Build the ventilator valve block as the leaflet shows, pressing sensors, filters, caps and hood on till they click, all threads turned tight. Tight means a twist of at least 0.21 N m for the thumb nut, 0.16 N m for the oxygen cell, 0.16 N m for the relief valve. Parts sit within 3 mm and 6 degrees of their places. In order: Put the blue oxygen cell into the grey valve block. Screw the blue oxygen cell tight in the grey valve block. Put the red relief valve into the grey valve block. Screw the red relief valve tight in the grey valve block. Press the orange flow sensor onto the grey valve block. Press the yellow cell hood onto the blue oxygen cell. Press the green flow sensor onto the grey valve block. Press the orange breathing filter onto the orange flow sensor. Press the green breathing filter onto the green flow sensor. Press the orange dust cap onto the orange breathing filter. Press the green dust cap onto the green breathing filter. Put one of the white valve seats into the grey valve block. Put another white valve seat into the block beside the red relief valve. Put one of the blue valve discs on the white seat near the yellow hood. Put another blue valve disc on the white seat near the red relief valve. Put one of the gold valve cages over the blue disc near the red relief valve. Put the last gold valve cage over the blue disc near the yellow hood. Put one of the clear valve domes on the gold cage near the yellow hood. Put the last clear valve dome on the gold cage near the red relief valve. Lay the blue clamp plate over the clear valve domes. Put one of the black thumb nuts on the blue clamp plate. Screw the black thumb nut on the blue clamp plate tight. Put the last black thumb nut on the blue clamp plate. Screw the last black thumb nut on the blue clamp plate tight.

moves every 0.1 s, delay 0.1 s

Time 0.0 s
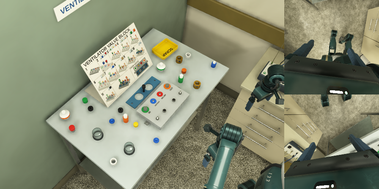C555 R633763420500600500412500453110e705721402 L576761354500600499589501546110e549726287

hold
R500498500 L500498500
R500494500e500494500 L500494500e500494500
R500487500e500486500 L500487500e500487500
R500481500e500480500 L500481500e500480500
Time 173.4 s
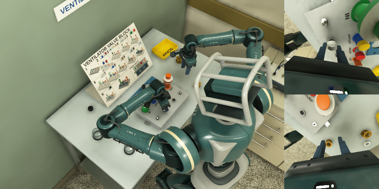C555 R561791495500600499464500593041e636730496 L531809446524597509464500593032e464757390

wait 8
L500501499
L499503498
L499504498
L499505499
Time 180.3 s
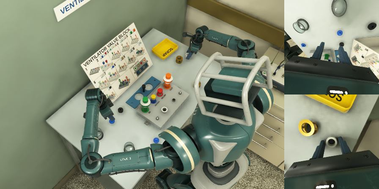C555 R574825555474597504516500599036e634751497 L461790423523597512452500588046e454747343

hold
hold
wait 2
R500489499
R500479497
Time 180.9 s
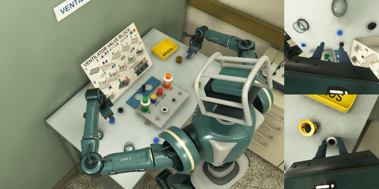C555 R574822555474597504516500599033e635750497 L461790423523597512452500588046e454747343

R500472487500498500500
R499472474500496500500
R495478460500493499500
R491485451499491499500
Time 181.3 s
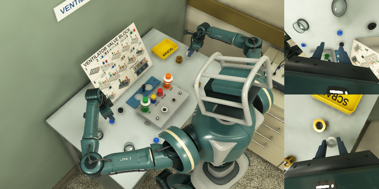C555 R573812545475597503511499599033e644744495 L461790423523597512452500588046e454747343

R488492446499490499500
R487495446499491499500
R486496445500491499500e508493497
R484494445500491500500e505493498
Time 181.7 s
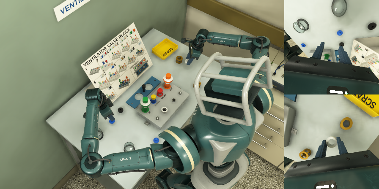C555 R567809520476597499495499600033e650742493 L461790423523597512452500588046e454747343

R483492446500490500500e499493500
R482491447499491500500
R481490447499491500500
R481491447499491500500
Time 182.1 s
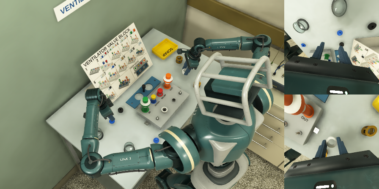C555 R561806500476597496484500599033e648739494 L461790423523597512452500588046e454747343

R482492446500491500500
R482494447500491501500
R482498447499492501500e474494505
R481503449499492501500
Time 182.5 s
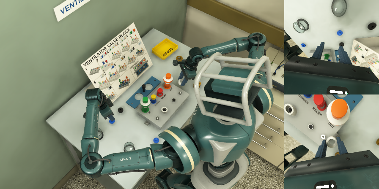C555 R554804478476597493472500596033e640738496 L461790423523597512452500588046e454747343

R480508456499494501500
R481512466499495501500
R483514477
R486513487
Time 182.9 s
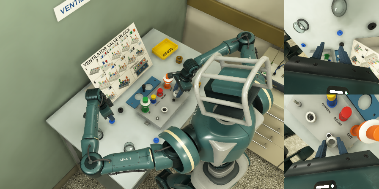C555 R546808463476597491465500594033e627739498 L461790423523597512452500588046e454747343

R491508495
R497503499
hold
hold
hold
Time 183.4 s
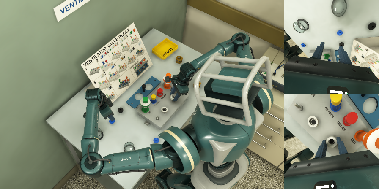C555 R544810462476597490465501594033e624740498 L461790423523597512452500588046e454747343

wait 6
R501501500
R502503499
R502504499
R501505499
R501505500
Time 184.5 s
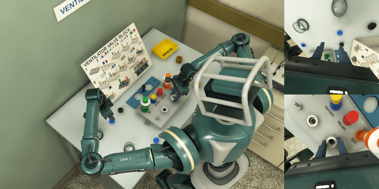C555 R544811461476597490465500594033e624741498 L461790423523597512452500588046e454747343

R501505500
R500505500
R500505500
R500505500
